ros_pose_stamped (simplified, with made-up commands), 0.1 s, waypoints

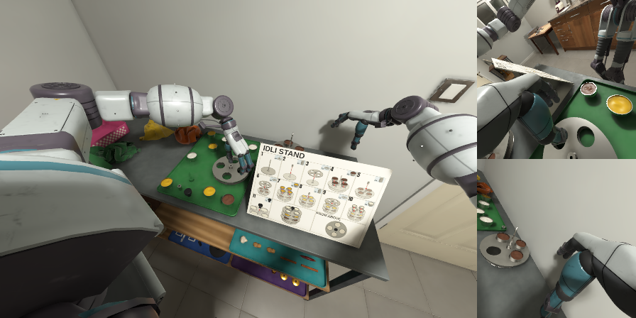R 959 103 194, 11 18 -98, 52 83 21, 119, tips 21 -14 152, 30 130 154, 6 130 154. L 527 396 118, 0 0 -100, 9 100 0, 66, tips 21 -15 153, 34 -101 155, 9 -101 154. Base. Head 42 43. Camera 160 55 629, 54 49 -69, 67 -74 0
right_pose: {position: {x: 0.9594, y: 0.1034, z: 0.1944}, orientation: {x: 0.273, y: 0.956, z: 0.103, w: 0.030}}
right_gripper: {position: 0.1190}
right_thumb: {thumb_x: 0.0214, thumb_y: -0.0137, thumb_z: 0.1519}
right_index: {index_x: 0.0299, index_y: 0.1297, index_z: 0.1536}
right_middle: {middle_x: 0.0058, middle_y: 0.1304, middle_z: 0.1545}
left_pose: {position: {x: 0.5273, y: 0.3959, z: 0.1184}, orientation: {x: 0.043, y: 0.999, z: 0.002, w: 0.001}}
left_gripper: {position: 0.0658}
left_thumb: {thumb_x: 0.0215, thumb_y: -0.0150, thumb_z: 0.1531}
left_index: {index_x: 0.0336, index_y: -0.1010, index_z: 0.1547}
left_middle: {middle_x: 0.0087, middle_y: -0.1015, middle_z: 0.1544}
base: {forward: 0.0000, left: 0.0000, turn_left: 0.000}
head: {pan: 0.735, tilt: 0.758}

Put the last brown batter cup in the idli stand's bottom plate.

right_pose: {position: {x: 0.9596, y: 0.1033, z: 0.1944}, orientation: {x: 0.273, y: 0.956, z: 0.104, w: 0.033}}
right_thumb: {thumb_x: 0.0212, thumb_y: -0.0135, thumb_z: 0.1519}
right_index: {index_x: 0.0300, index_y: 0.1295, index_z: 0.1536}
right_middle: {middle_x: 0.0057, middle_y: 0.1302, middle_z: 0.1545}
left_pose: {position: {x: 0.4749, y: 0.3711, z: 0.1042}, orientation: {x: 0.054, y: 0.999, z: -0.002, w: -0.004}}
left_gripper: {position: 0.0662}
left_thumb: {thumb_x: 0.0212, thumb_y: -0.0148, thumb_z: 0.1531}
left_index: {index_x: 0.0336, index_y: -0.1009, index_z: 0.1547}
left_middle: {middle_x: 0.0087, middle_y: -0.1018, middle_z: 0.1545}
base: {forward: 0.0003, left: -0.0002, turn_left: 0.000}
head: {pan: 0.735, tilt: 0.757}
